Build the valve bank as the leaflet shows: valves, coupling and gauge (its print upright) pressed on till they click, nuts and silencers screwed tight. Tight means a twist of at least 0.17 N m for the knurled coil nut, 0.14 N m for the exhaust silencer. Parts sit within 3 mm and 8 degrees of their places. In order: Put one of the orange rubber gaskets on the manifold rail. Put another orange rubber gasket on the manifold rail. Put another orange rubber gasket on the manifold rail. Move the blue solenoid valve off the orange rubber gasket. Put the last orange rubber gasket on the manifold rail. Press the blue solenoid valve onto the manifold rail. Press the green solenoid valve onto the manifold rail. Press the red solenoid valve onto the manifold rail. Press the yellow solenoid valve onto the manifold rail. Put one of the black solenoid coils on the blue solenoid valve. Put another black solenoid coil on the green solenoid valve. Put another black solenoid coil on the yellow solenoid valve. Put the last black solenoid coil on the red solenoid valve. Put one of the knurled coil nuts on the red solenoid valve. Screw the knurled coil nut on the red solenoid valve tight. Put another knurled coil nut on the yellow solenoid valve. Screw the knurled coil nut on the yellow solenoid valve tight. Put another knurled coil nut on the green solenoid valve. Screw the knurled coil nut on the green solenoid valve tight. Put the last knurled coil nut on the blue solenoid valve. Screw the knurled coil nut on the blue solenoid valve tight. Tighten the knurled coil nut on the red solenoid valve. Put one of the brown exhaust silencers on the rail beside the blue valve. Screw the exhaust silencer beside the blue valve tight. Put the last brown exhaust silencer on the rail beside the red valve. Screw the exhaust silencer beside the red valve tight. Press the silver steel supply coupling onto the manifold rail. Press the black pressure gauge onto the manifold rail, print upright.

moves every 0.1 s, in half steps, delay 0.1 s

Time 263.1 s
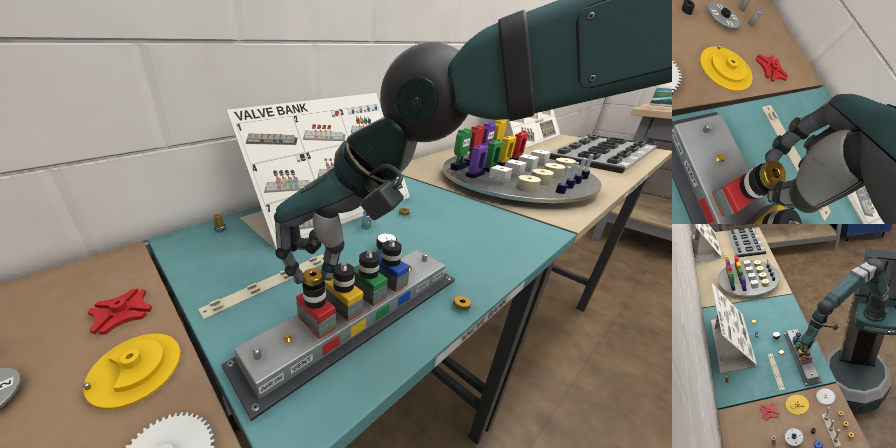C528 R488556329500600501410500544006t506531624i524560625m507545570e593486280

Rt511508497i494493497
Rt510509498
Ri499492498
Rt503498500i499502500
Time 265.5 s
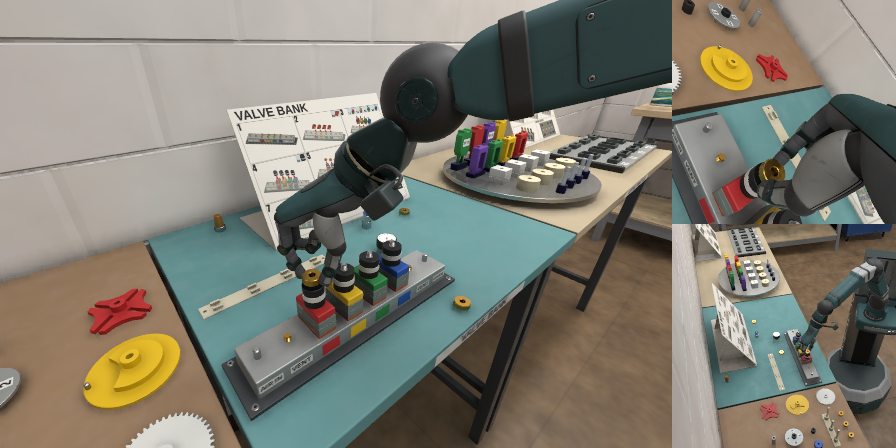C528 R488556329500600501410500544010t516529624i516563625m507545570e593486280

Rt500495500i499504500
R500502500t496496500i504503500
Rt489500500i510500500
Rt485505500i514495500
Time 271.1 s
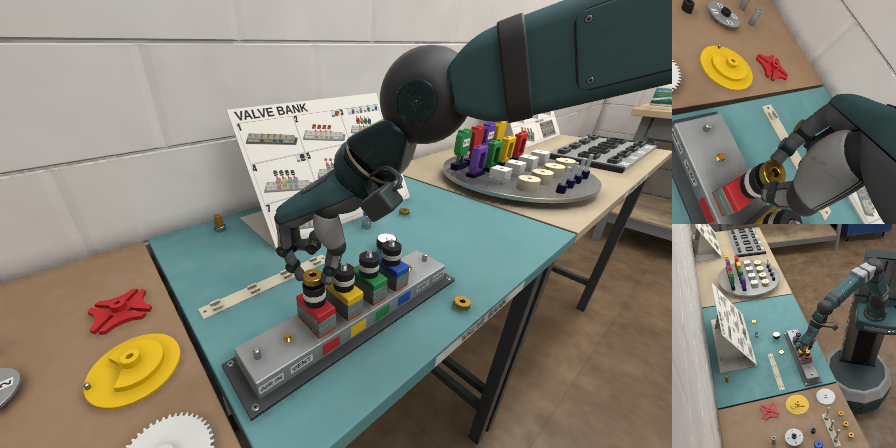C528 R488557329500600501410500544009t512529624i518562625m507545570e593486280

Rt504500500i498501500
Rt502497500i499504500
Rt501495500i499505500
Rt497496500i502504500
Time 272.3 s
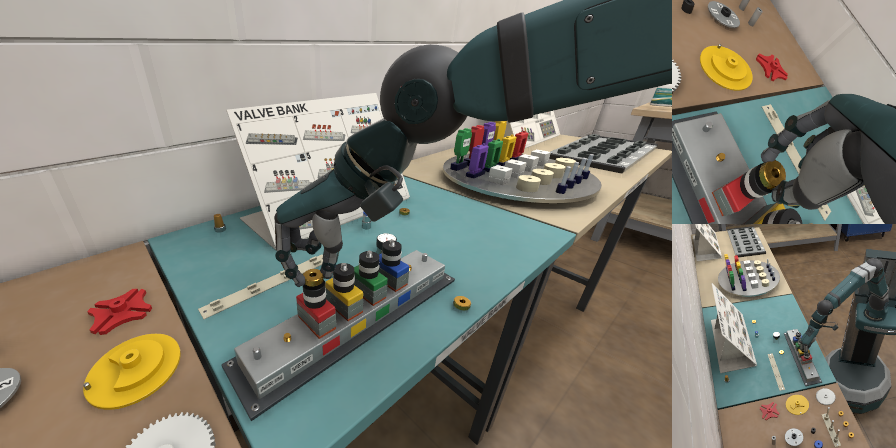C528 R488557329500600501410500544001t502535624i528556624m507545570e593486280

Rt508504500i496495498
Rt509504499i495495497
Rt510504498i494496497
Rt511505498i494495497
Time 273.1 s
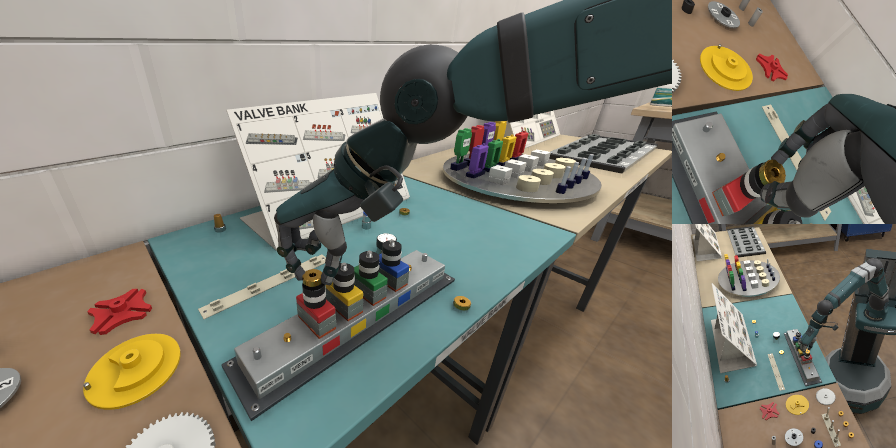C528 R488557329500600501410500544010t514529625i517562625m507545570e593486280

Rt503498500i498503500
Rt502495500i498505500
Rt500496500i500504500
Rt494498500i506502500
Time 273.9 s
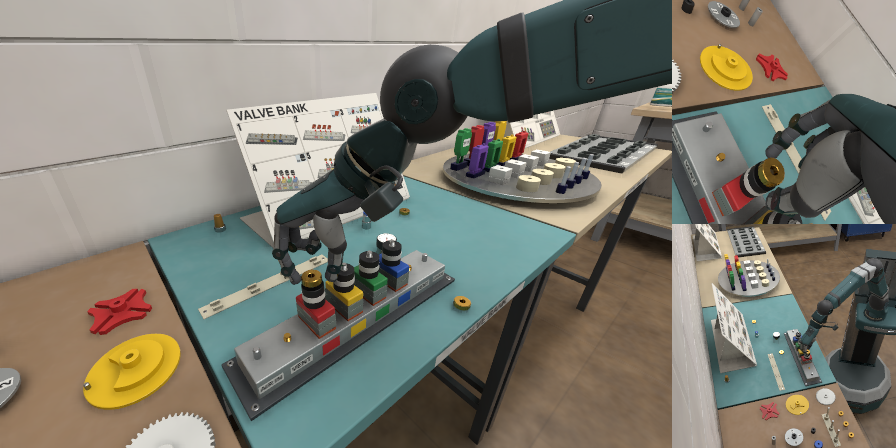C528 R488557329500600501410500544011t502528624i529563625m507545570e593486280

Rt505510500i496491499
Rt508510500i494490498
Rt508505500i495493498
Ri496494498
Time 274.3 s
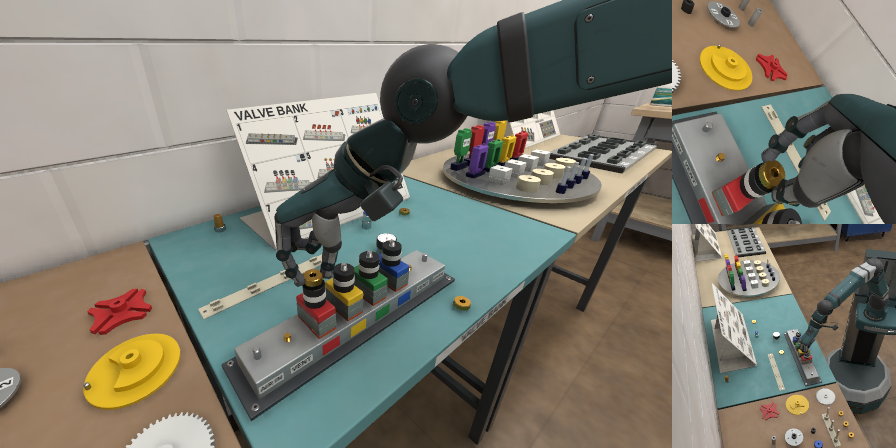C528 R488557329500600501410500544002t503535624i528558625m507545570e593486280

Rt508504499i495494497
Rt510504498i495495497
Rt511505498i494495497
Rt512506498i494494497
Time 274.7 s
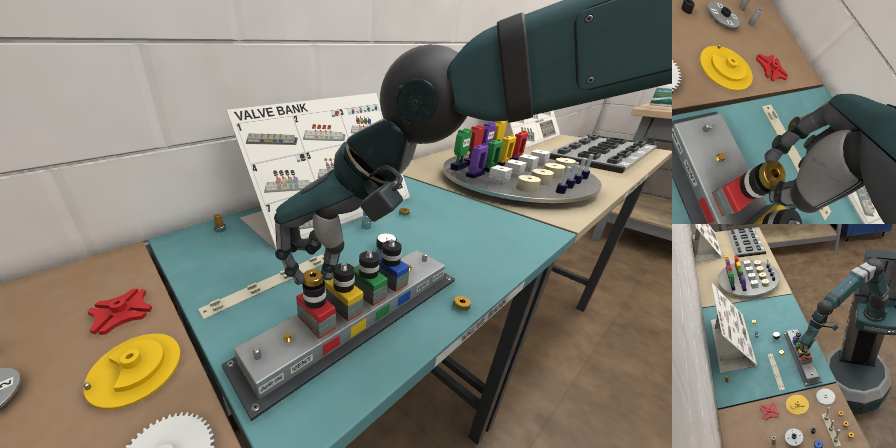C528 R488557329500600501410500544005t505532624i525560625m507545570e593486280

Rt511507498i493493497
Rt510507498
Rt508508498i497491498
Rt503498500i498501500
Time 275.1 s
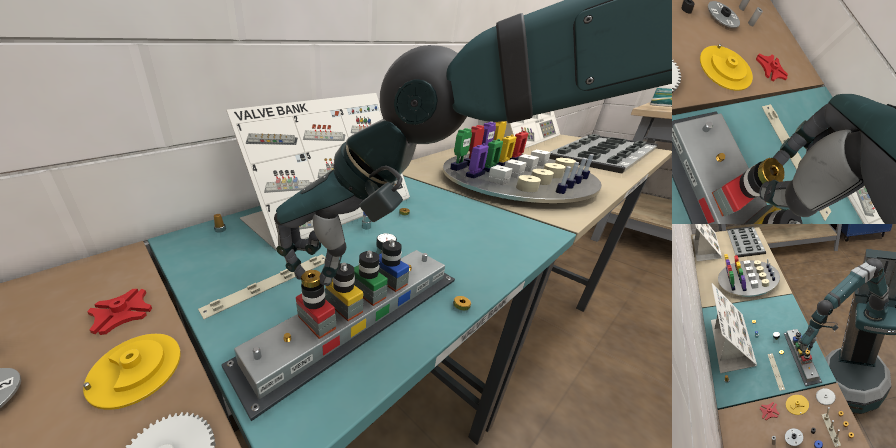C528 R488557329500600501410500544009t515530624i516563625m507545570e593486281

Rt502495500i499504500
Rt501495500i500504500
Rt496496500i503503500
Rt489500500i510499500
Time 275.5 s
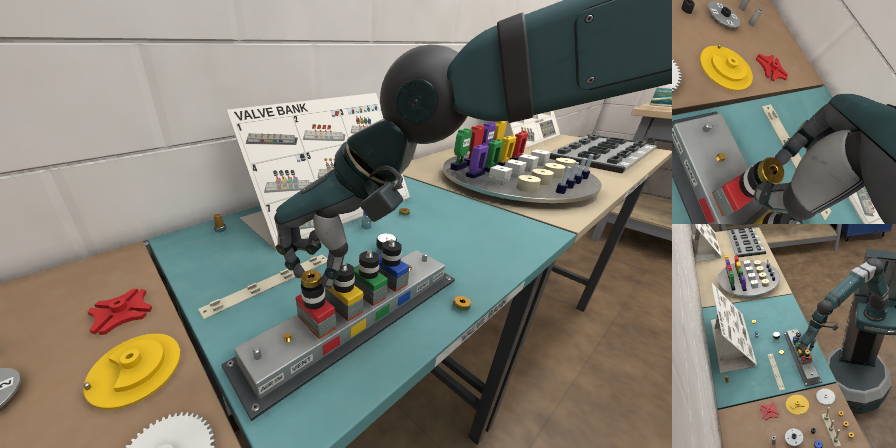C528 R488557329500600501410500544016t516525624i516567625m507545570e593486280

Rt485505500i514495500
Rt486508500i512493500
Rt494508500i505493499
Rt502509499i498491498
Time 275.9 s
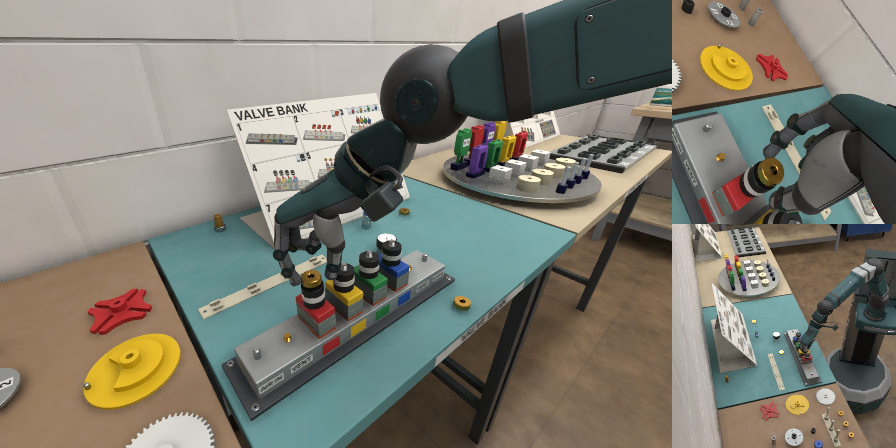C528 R488557329500600501410500544007t500531625i531561625m507545570e593486280

Rt507510499i494490498
Rt508506500
Rt508505500i496494498
Rt509505499i496494497
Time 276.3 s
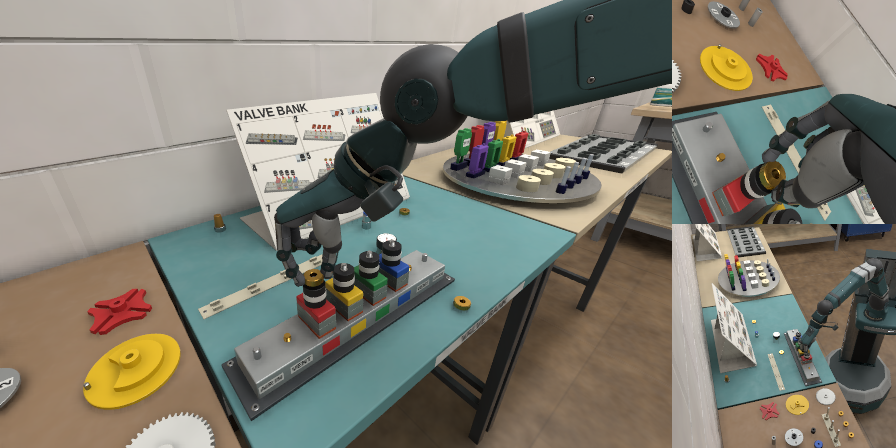C528 R488557329500600501410500544002t503534625i528558625m507545570e593486280

Rt509505498i495495497
Rt510505498i494495497
Rt510505498i493494497
Rt510507498i494493497
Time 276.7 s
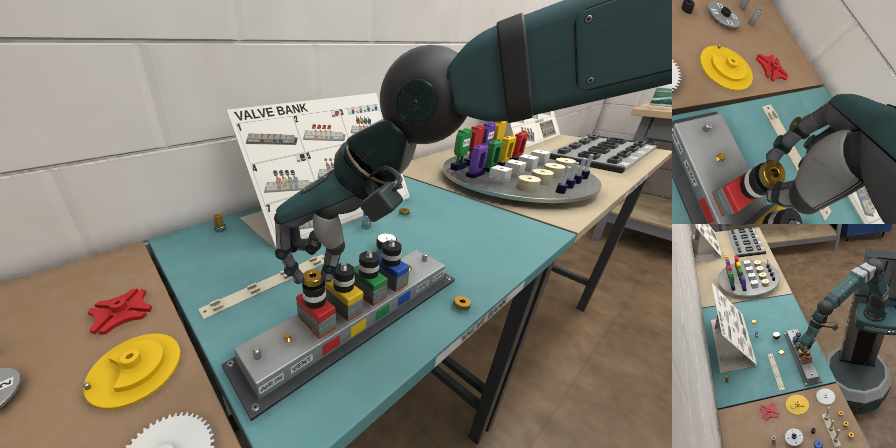C528 R488557329500600501410500544008t509531624i522561625m507545570e593486280

Rt509508498i495492498
Rt508509498
Rt504499500i498500500
Rt502497500i498503500
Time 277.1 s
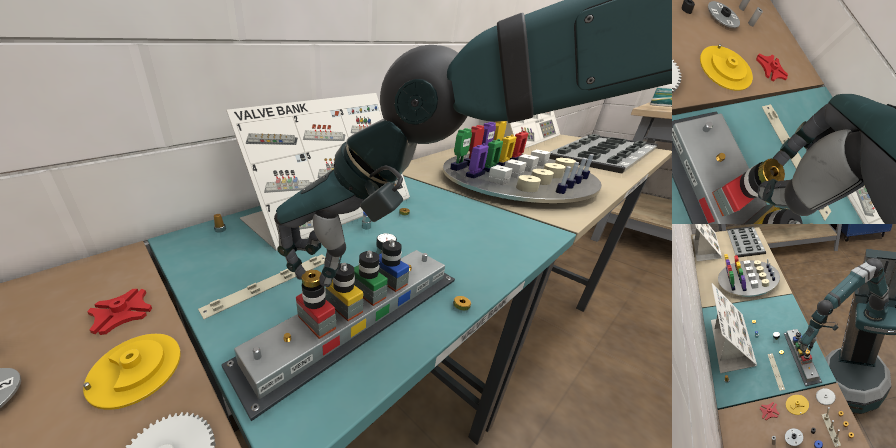C528 R488557329500600501410500544010t516529625i516563625m507545570e593486280

Rt502495500i499505500
Rt499496499i501504499
R500502500t491499499i507501499
Rt486503500i513497500
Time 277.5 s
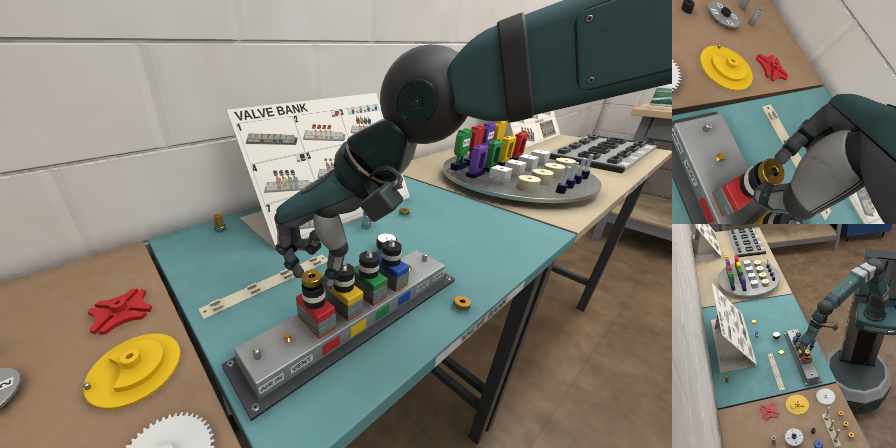C528 R488557329500600501410500544017t514524624i518567625m507545570e593486280

Rt485507500i514493500
Rt491508500i509492500
Rt499509500i501492499
Rt505510499i495491498
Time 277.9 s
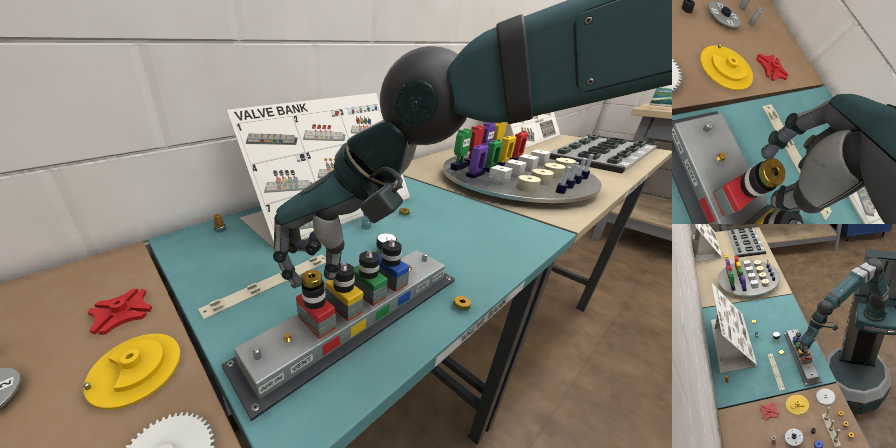C528 R488557329500600500410500544004t500533624i531559625m507545570e593486280

Rt508509499i494491498
Rt507505500i495494499
Rt508504500
Rt508504499i495495497
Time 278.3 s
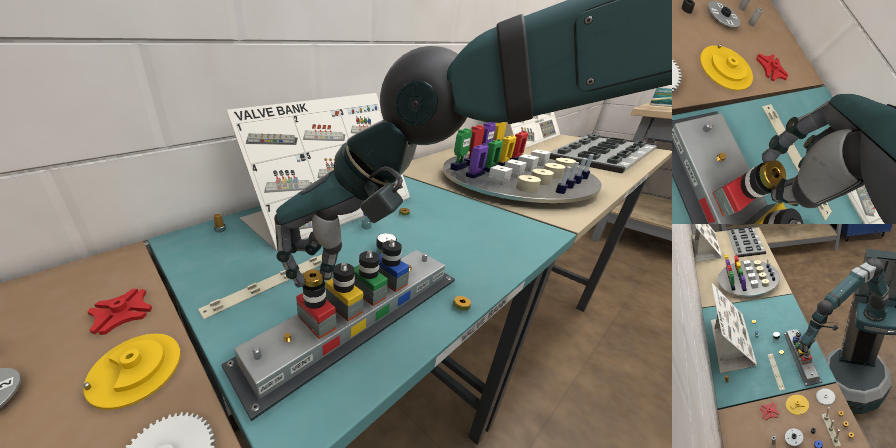C528 R488557329500600501410500544002t503534625i527558625m507545570e593486280

Rt510504498i495495497
Rt511505498i494495497
Rt511506498i494494497
Rt511507498i494493497
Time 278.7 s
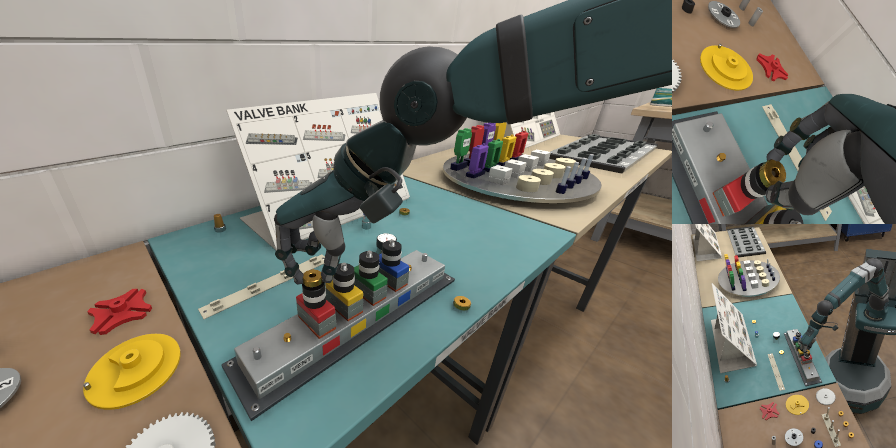C528 R488557329500600501410500544007t508531624i522561625m507545570e593486280

Ri495492498
Rt508509498
Rt503499500i498502500
Rt502496500i499505500
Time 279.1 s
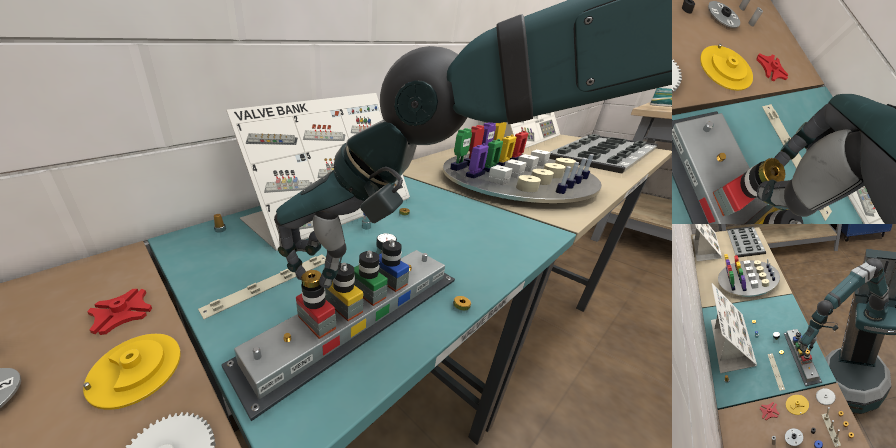C528 R488557329500600501410500544011t516528625i515563625m507545570e593486280

Rt500496499
Rt495497499i505503499
Rt488501500i511499500
Rt484506500i514494500
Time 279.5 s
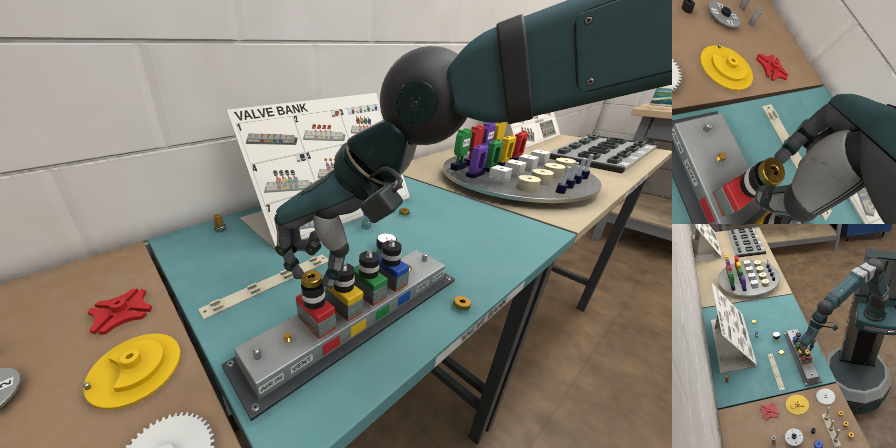C528 R488557329500600501410500544016t511525624i520567625m507545570e593486281

Rt488508500i511492500
Rt496508500i504492499
Rt504509499i498491498
Rt507510499i494490497
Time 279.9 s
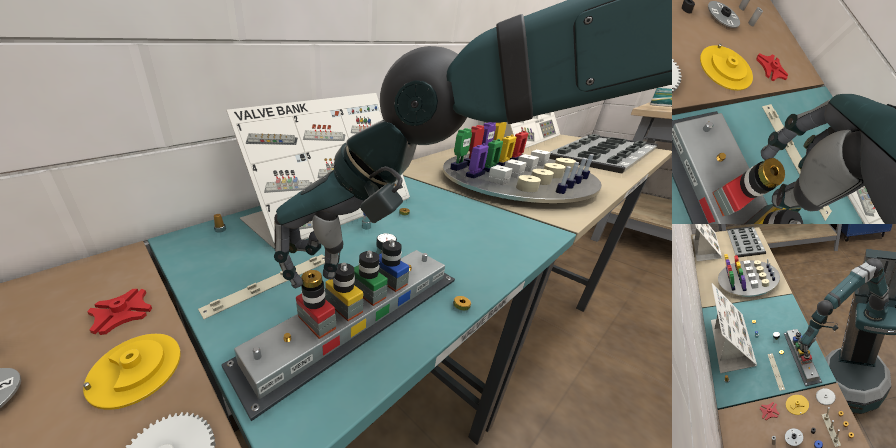C528 R488557329500600501410500544003t501534624i530558625m507545570e593486280

Rt508506500i495493498
Ri495494498
Rt508505499i495494498
Rt509505499i494494498
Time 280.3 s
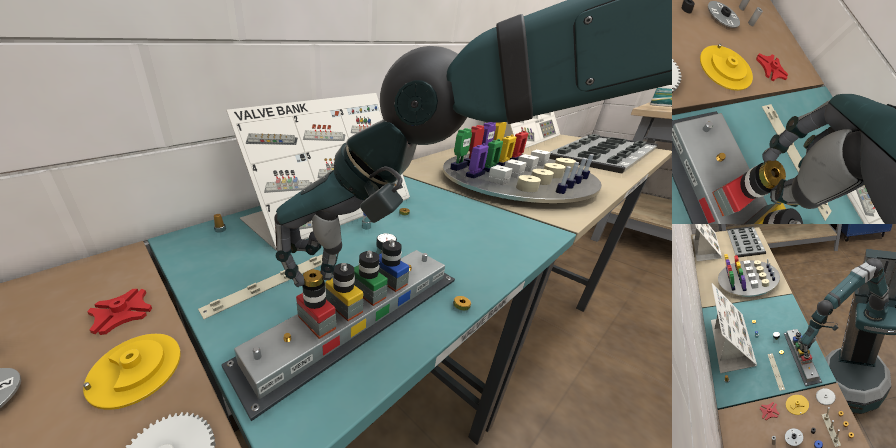C528 R488557329500600501410500544003t503534624i527559625m507545570e593486280

Rt511505498i494494497
Rt512506498i494494497
Rt511507498i494493497
Rt510508498i495492497
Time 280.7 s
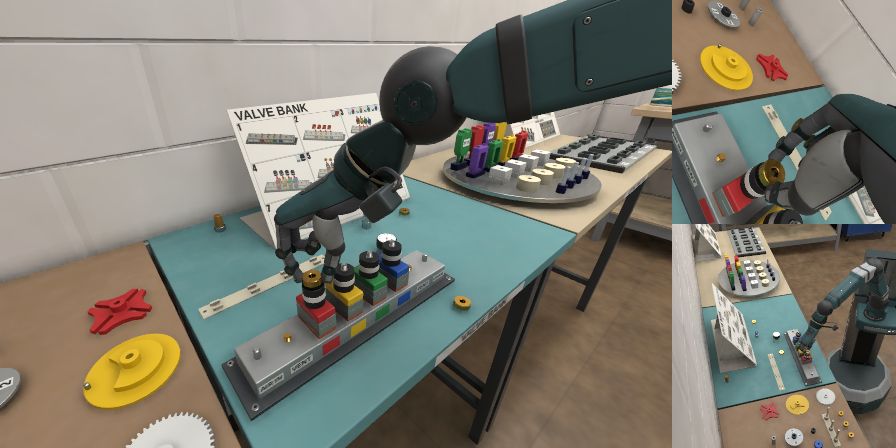C528 R488557329500600501410500544009t511530624i519563625m507545570e593486281

Rt508508497
Rt504499500i498500500
Rt503496500i499503500
Rt502495500i499504500
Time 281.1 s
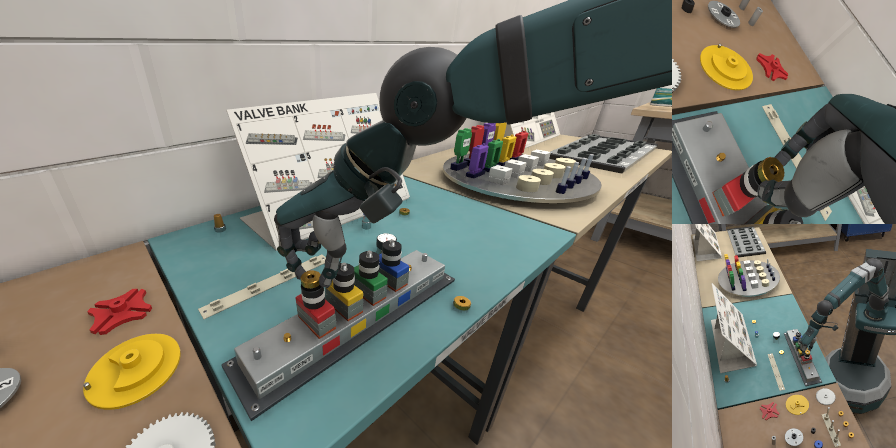C528 R488557329500600501410500544012t516528624i515564625m507545570e593486281

Rt498496500i503503500
Rt490499500i508501500
Rt485504500i514496500
Rt485507500i513493500
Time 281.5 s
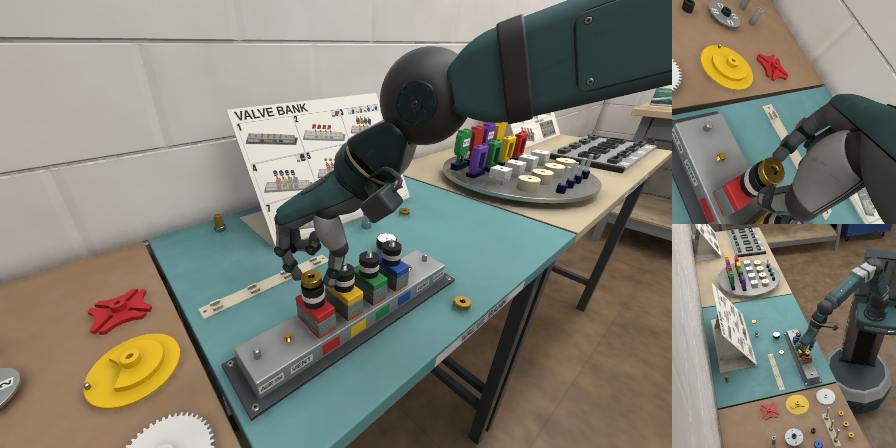C528 R488557329500600500410500544015t508526625i524566625m507545570e593486280

Rt492508499i507492499
Rt501509499i500492498
Rt507510499i495490498
Rt508509499i494491498
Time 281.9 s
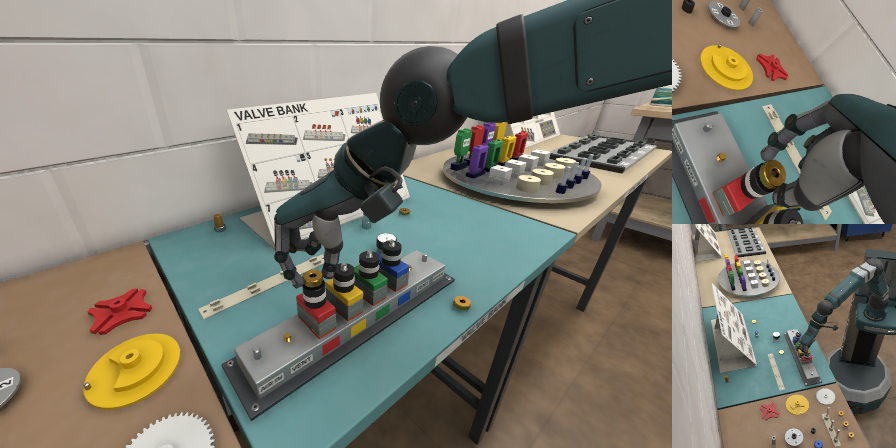C528 R488557329500600500410500544001t502535624i530557624m507545570e593486280

Rt508505500i495494498
Rt508504500i495495498
Rt509504499i495495497
Rt509505498i494495497
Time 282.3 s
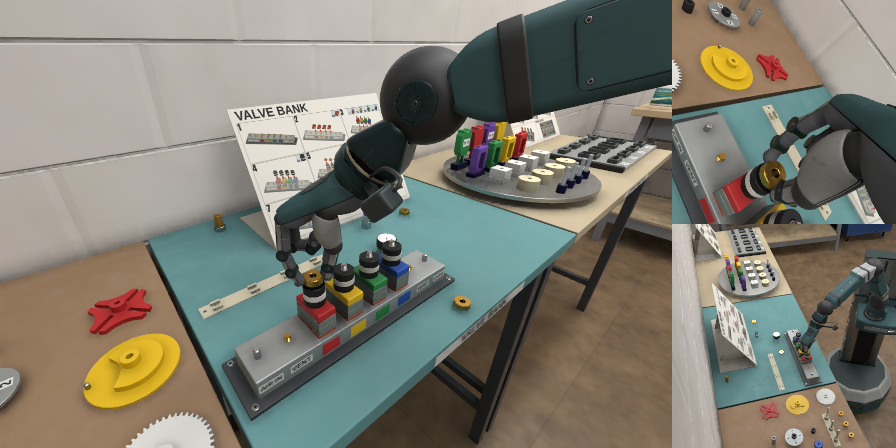C528 R488557329500600501410500544004t505533624i526559625m507545570e593486280

Rt510505498i494494497
Rt511506498i494494498
Rt510507498i494493498
Rt509509498
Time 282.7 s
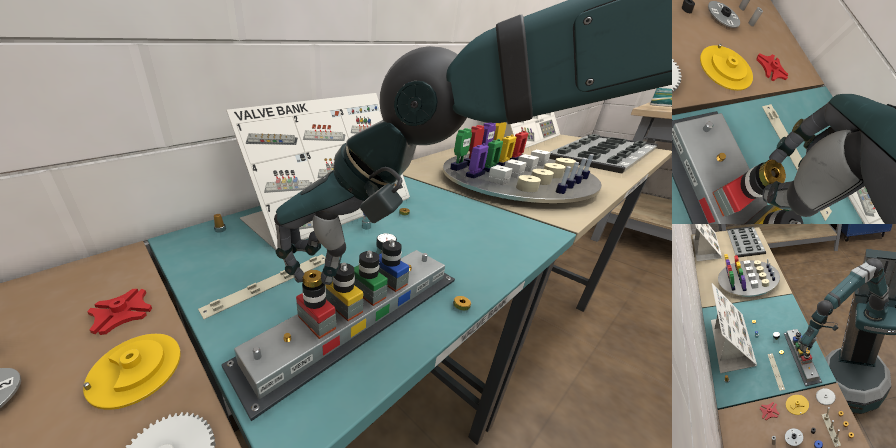C528 R488557329500600501410500544009t513529624i518562625m507545570e593486281

hold
Rt502498500i499502500
Rt501495500i499505500
Rt499495500i500505500
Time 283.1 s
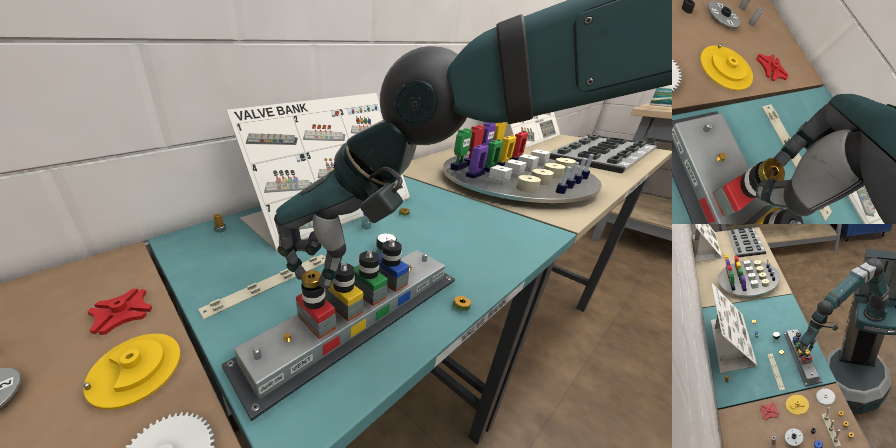C528 R488557329500600501410500544013t517527625i515565625m507545570e593486280

Rt493497500i506502500
Rt487502500i512498500
Rt484506500i514494500
Rt490508499i510492499
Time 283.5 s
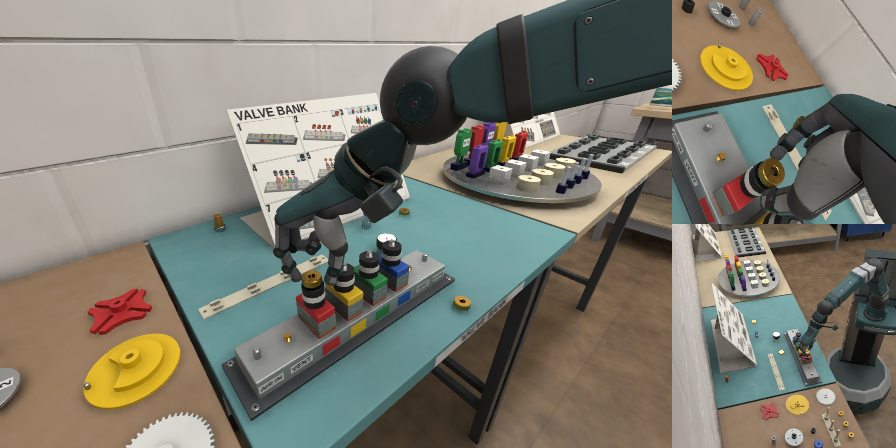C528 R488557329500600501410500544013t504527625i527565625m507545570e593486280

Rt498509499i503492499
Rt505510499i497491498
Rt507510499i494490497
Rt507505500i495494498
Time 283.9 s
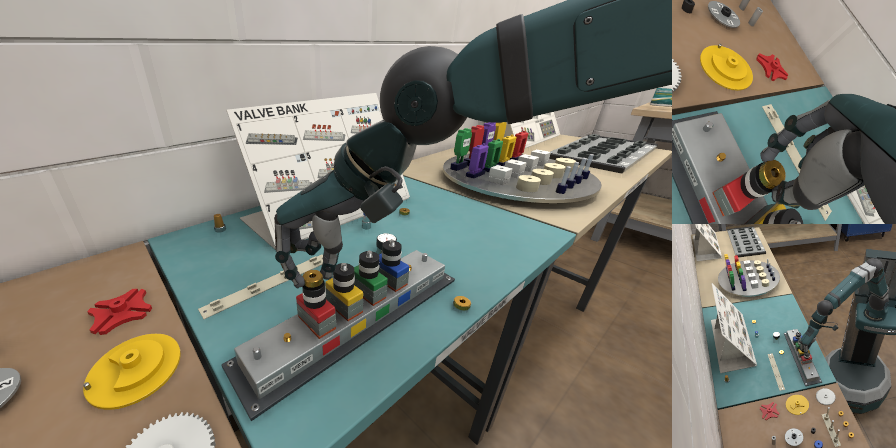C528 R488557329500600500410500544001t503535624i529557624m507545570e593486280

Rt507504500
Rt508504499i495495498
Rt509504499i494495498
Rt511505498i494495497
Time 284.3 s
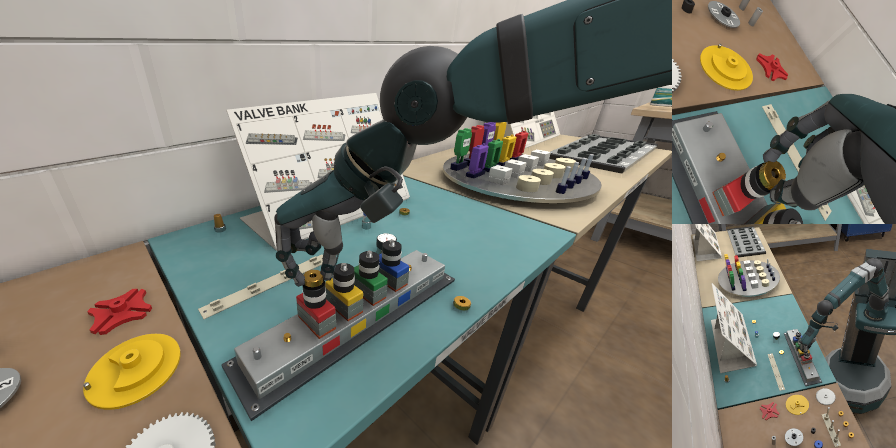C528 R488557329500600501410500544004t505533624i525559625m507545570e593486280

Rt511506498i493495497
Rt511507498
Rt510508498i495493498
Rt509509497
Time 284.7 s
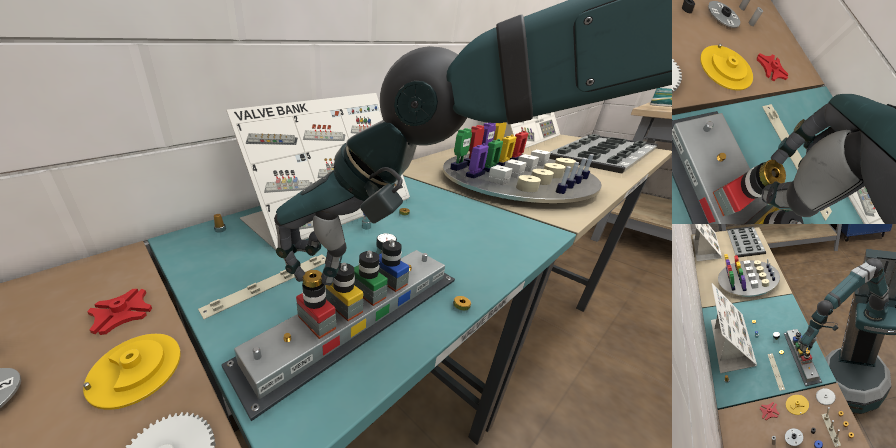C528 R488557329500600501410500544010t511529624i518562625m507545570e593486280

Rt505499499i498501500
Rt502496500i499504500
Rt500496500i499504500
Rt495497500i503503500
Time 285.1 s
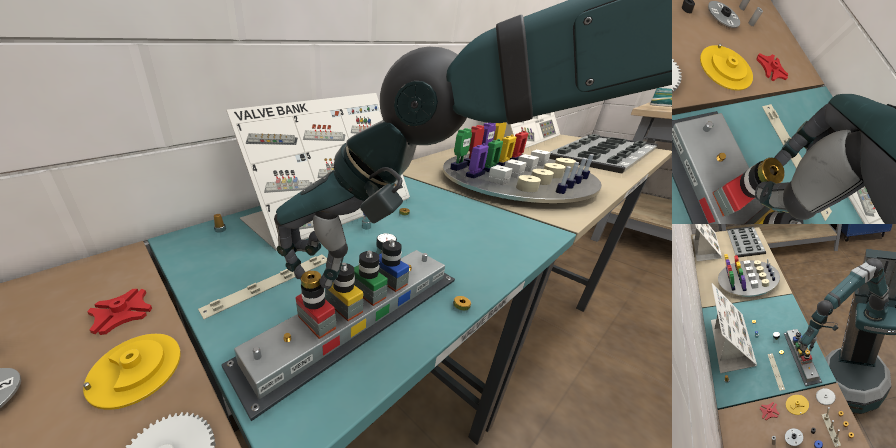C528 R488557329500600501410500544014t517526624i515565625m507545570e593486280

Rt489500500i510500500
Rt485505500i514495500
Rt487507500i513493500
Rt494508500i505492499
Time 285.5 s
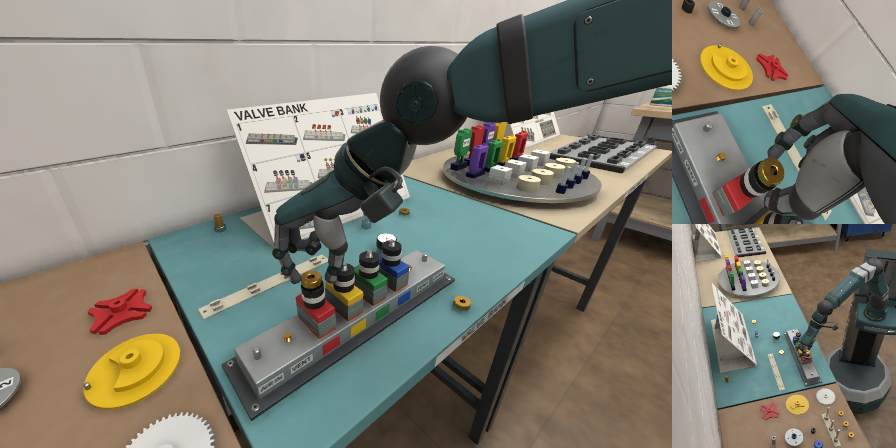C528 R488557329500600501410500544012t504527624i527564625m507545570e593486280

Rt502509499i498491498
Rt507510499i494490497
Rt509506500i495493498
hold
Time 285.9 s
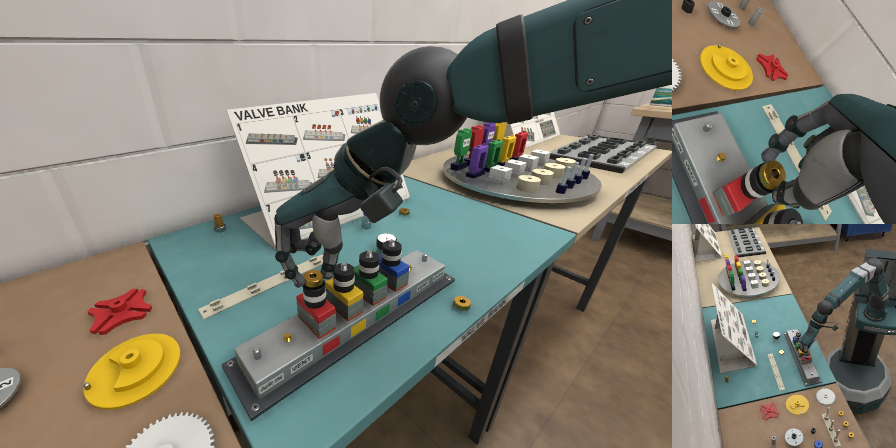C528 R488557329500600501410500544002t502534624i528558625m507545570e593486281

Rt509505499i496494498
Rt509505499i495494498
Rt510505498i493494497
Rt511505498i493494497
